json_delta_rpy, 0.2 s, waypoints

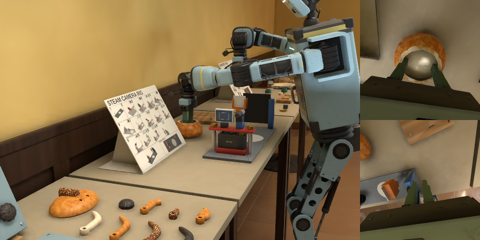R 359 -165 1096, 0 0 -100, -27 -96 0, 14. L 602 70 919, 0 0 -100, -28 -96 0, 59. Base. Camera 381 2009 1376, 13 -97 -22, -99 -13 -2

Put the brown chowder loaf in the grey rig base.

{"right": {"position": {"x": -0.1, "y": 0.0, "z": 0.1}}, "left": {"position": {"x": 0.2, "y": 0.0, "z": 0.1}, "rotation": {"roll": -0.1, "pitch": 0.0, "yaw": 0.1}}, "base": {"forward": -0.2, "left": 0.1, "turn_left": 0.0}}
